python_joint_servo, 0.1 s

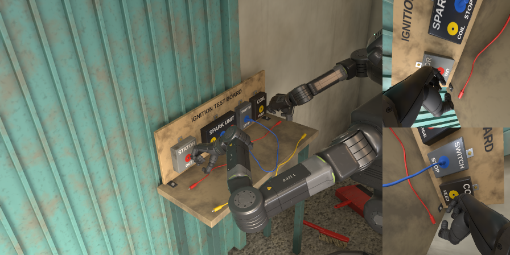R joints 98 28 -103 105 35 -81 57, 576 -117 66, 26 -46 -85, 93 35 10, 12, tips 18 28 106, 18 66 108, 6 44 74, -10 41 65, -21 39 59. L joints 52 68 -47 117 28 -76 27, 521 403 75, 17 51 -84, -98 16 -10, 11, tips 17 -29 106, 18 -66 108, 7 -44 74, -10 -41 66, -22 -39 60. Torso joints 218. Base. Camera -371 1053 925, 70 -50 -52, -63 -77 -10
right.servo_j([1.705, 0.493, -1.792, 1.827, 0.610, -1.413, 0.996])
right.gripper.move(0.012)
right.move_thumb(0.018, 0.028, 0.106)
right.move_index(0.018, 0.066, 0.108)
right.move_middle(0.006, 0.044, 0.074)
right.move_ring(-0.010, 0.041, 0.065)
right.move_little(-0.021, 0.039, 0.059)
left.servo_j([0.910, 1.184, -0.829, 2.047, 0.496, -1.322, 0.473])
left.gripper.move(0.011)
left.move_thumb(0.017, -0.029, 0.106)
left.move_index(0.018, -0.066, 0.108)
left.move_middle(0.007, -0.044, 0.074)
left.move_ring(-0.010, -0.041, 0.066)
left.move_little(-0.022, -0.039, 0.060)
torso.move(0.218)
base.move(0.000, 0.000, 0.000)

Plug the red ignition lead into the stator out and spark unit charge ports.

right.servo_j([1.673, 0.425, -1.803, 1.740, 0.638, -1.531, 1.069])
right.move_index(0.017, 0.066, 0.108)
right.move_ring(-0.010, 0.041, 0.066)
left.servo_j([0.906, 1.114, -0.857, 1.981, 0.409, -1.458, 0.556])
left.move_thumb(0.017, -0.028, 0.106)
left.move_ring(-0.010, -0.041, 0.065)
left.move_little(-0.021, -0.039, 0.060)
